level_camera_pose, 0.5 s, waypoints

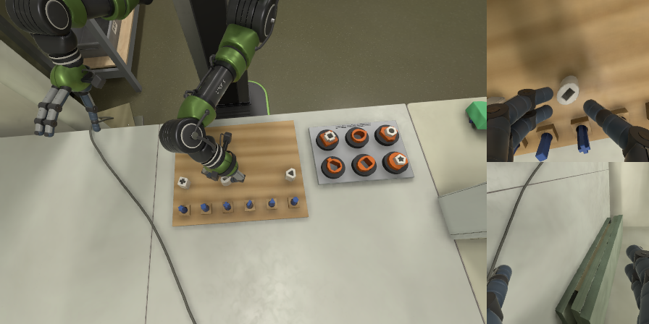R -436 487 282, -15 53 -84, -10 -85 -52, 126, tips 0 -75 146, 12 74 147, -12 74 147. L -93 666 208, -4 100 1, 95 4 -31, 34, tips 0 27 145, 12 -25 147, -12 -24 147. Base. Camera 742, -5 93 35, 100 6 0
R391622320485553416490415448126t500500500i500500500m500500500 L477666302496600501595504469034t500500500i500500500m500500500 B500500500

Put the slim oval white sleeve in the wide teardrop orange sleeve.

L477673302497600501595503469034t500499499
